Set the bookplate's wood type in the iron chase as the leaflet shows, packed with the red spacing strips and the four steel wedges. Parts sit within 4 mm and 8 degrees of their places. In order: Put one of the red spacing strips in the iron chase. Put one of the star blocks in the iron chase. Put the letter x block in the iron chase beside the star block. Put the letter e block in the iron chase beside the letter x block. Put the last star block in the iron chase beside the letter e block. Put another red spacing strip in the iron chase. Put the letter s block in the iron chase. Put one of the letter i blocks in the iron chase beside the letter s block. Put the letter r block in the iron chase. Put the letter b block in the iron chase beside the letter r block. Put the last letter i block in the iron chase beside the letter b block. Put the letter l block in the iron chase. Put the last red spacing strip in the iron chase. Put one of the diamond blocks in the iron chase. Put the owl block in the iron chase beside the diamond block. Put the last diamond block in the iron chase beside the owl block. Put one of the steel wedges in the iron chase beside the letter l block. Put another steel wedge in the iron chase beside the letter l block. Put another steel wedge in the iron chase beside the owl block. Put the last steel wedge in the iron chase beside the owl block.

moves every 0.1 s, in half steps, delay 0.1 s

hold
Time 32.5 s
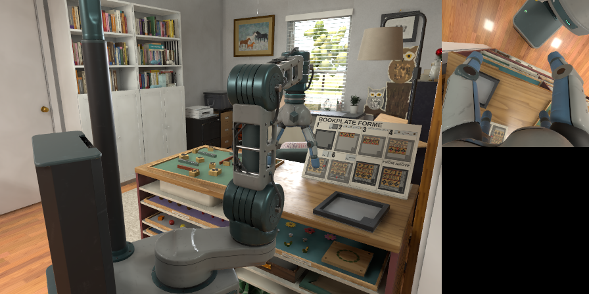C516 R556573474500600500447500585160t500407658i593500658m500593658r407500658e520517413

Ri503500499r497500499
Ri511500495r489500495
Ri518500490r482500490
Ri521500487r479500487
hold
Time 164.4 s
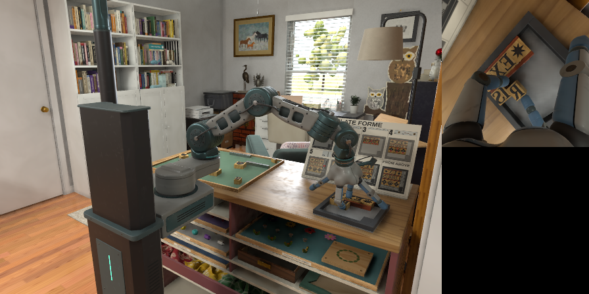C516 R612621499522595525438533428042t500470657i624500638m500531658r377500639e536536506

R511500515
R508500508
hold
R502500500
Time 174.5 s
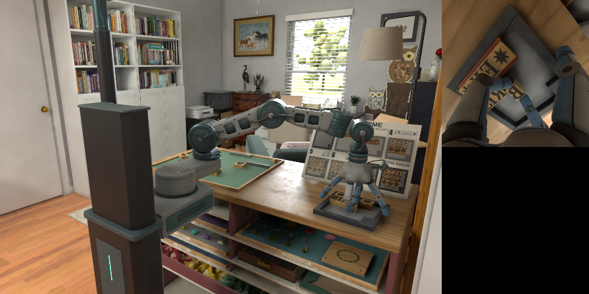C516 R615624492500600500435500424030t500476657i607500650m500525657r392500651e547546513

Ri503500499r498500498
Ri502500499
hold
Ri501500499
hold
Rt500502500m500496499
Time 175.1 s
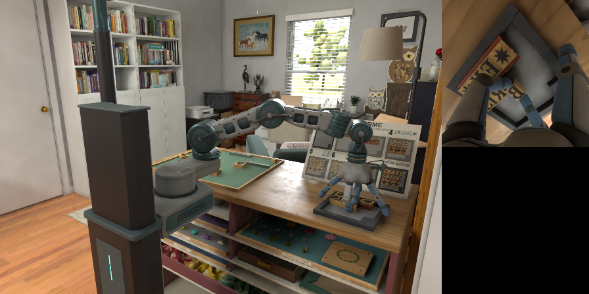C516 R614624493500600500435500424030t500476657i610500649m500525657r390500649e546546514

Rt500501500m500499500
Rt500499500i499500501m500501500
Rt500497500m500503500
Rt500496500m500504500
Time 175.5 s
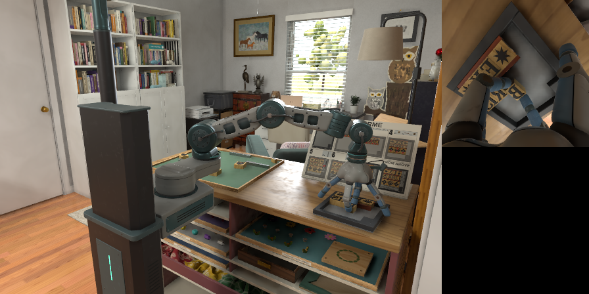C516 R614624493500600500435500424032t500475658i611500648m500526658r390500649e546546514

hold
Rt500497500i506500495m500501500r494500496
Ri510500492r491500493
R500500498502498498500i511500492r490500493
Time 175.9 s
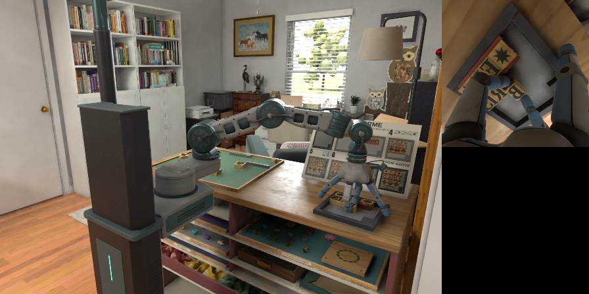C516 R614624493500600500435500424039t500471658i611500648m500530658r389500648e546546514

R500496492513498487500i508500494r492500494
R501490490527500475500i505500496r495500496
R500486496534502472500r497500497
R504490506533502474500m500501500
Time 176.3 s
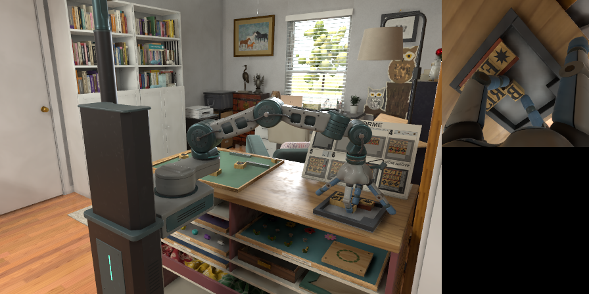C516 R615623492509599509436513424040t500470658i622500640m500529657r378500640e543544509

R509494513523500481500i501500499
R511496513515500491500
R511500517
R513500515
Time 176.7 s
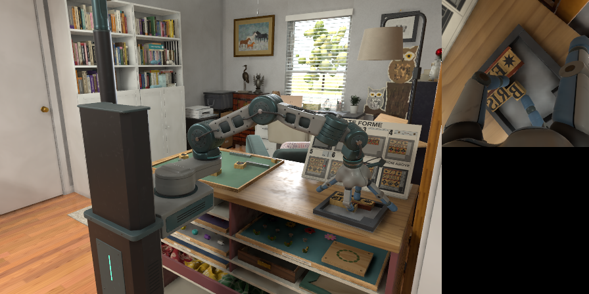C516 R617621494522594525439533428041t500470658i623500639m500530658r377500639e540541502

R509500513
R506500506500500498500
R502500502
Rm500499500
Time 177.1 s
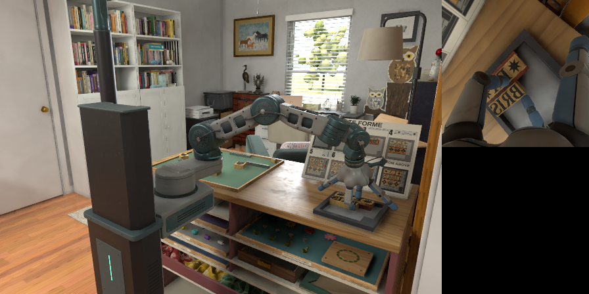C516 R619621497522594526439534429042t500470658i624500639m500531658r376500639e541542502

hold
hold
hold
R498498498
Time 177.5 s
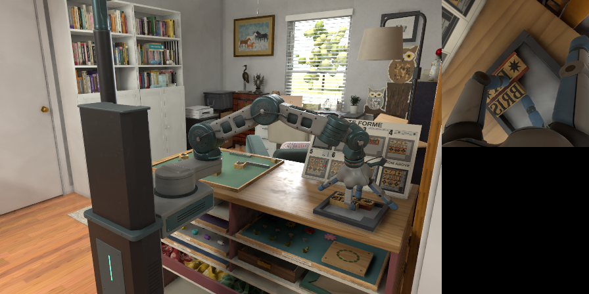C516 R619621497522594526439534429042t500470658i624500639m500531658r376500639e541542502

R494492494
R494478494
R496462498
R489444509498498504500
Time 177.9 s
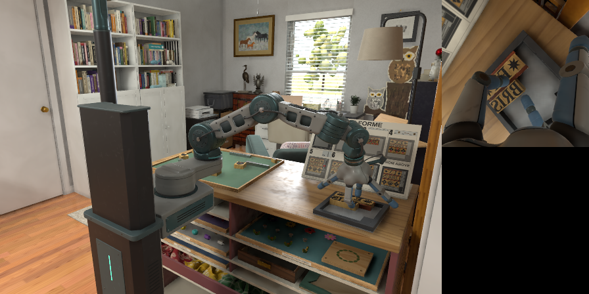C516 R618618496523594526439534429041t500470658i624500639m500530658r376500639e540540502

R475438521494494508500
R454452540489488511500
R433474558485484515500
R412490579481478517500e437482589
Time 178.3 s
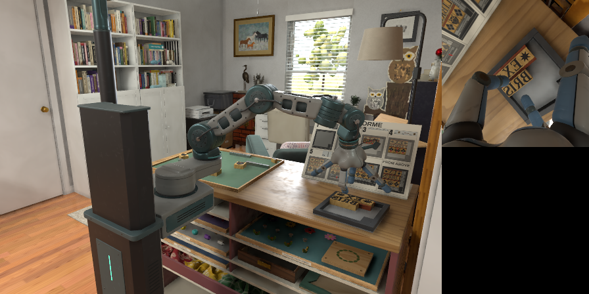C516 R611608502516596522441527424041t500470658i624500638m500530658r376500639e537533506

R397498597477474519500
R394500608477470517500
R400500613479470515500
R408500613483470511500e419486586
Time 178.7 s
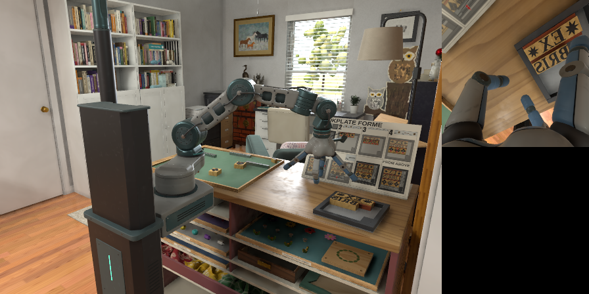C516 R590607522502600509456509411041t500470658i624500638m500530658r376500639e521529526

R416500616486470507500e428492576
R426500616492470506500
R436500617496470504500
R446502619498470502500
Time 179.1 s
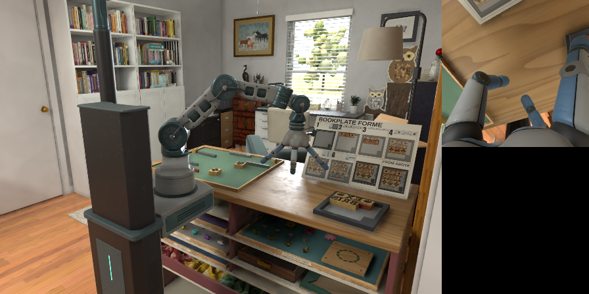C516 R573607545497600501476501403041t500470658i624500638m500530658r376500639e506526541

R453500622500470500500
R463500622500470500500
R473500621500472502500
R485502625500472502500e503526554
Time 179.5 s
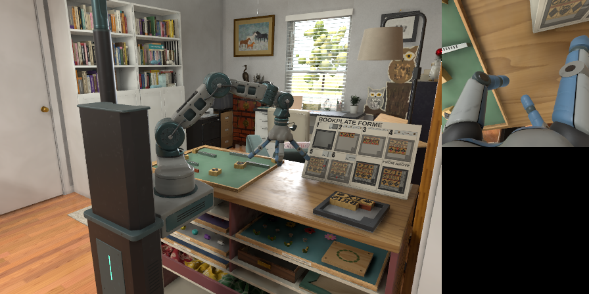C516 R563607571497600500497500400041t500470658i624500638m500530658r376500639e498524551

R493502626502470500500
R501502628502470500500
R511504627500472500500
R521512627500472500500
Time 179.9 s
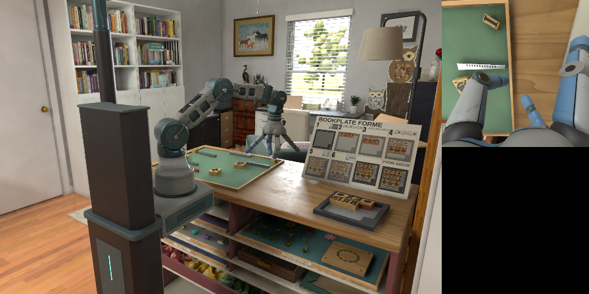C516 R562607598497600499519500402041t500470658i624500638m500530658r376500639e500530564

R527520624502472500500
R530524606502476498500
R530526584502482498500
R523522559504488498500
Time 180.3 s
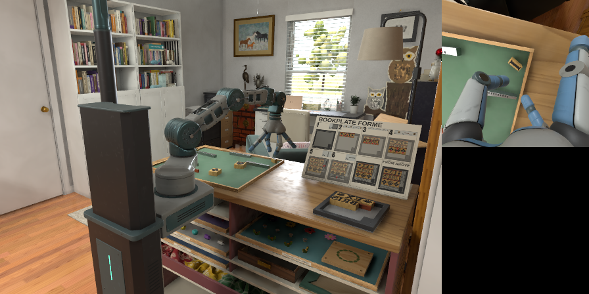C516 R567611623497600498537499407041t500470658i624500638m500530658r376500639e511541578

R516516535504492500500
R509508515502496500500
hold
hold
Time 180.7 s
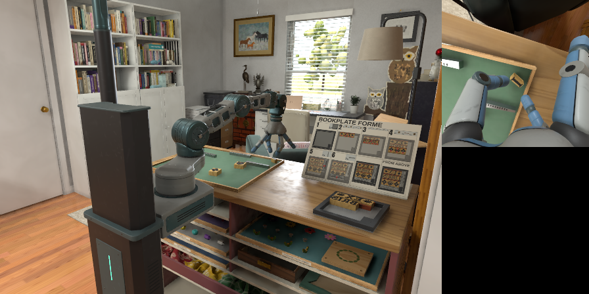C516 R569614629497600498542500409041t500470658i624500638m500530658r376500639e518548582

hold
R502500498
R502504500
R502518500500498500500
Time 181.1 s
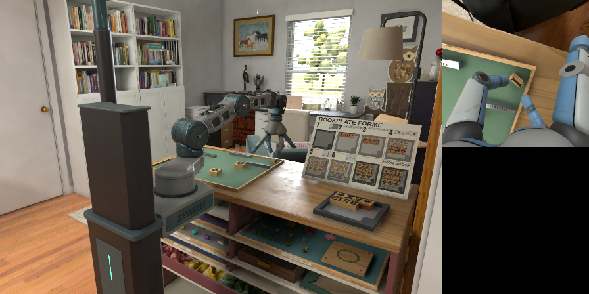C516 R570614629497600498542500409041t500470658i624500638m500530658r376500639e518548582

R500534500e496518504
R500538500500498500500e496520504
R500532500e496514502
R500522500e496508502
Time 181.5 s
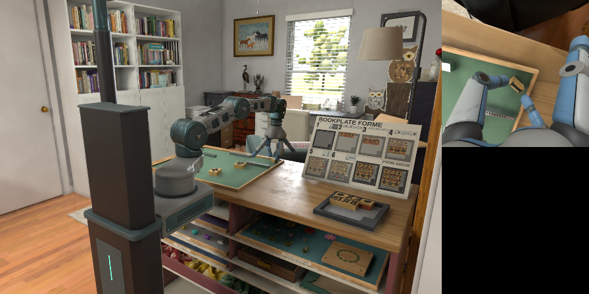C516 R570621629497600498543500410041t500470658i624500638m500530658r376500639e518551582

R500516498t500505500m500494500
hold
Rt500506500m500494500
Rt500506500m500494500
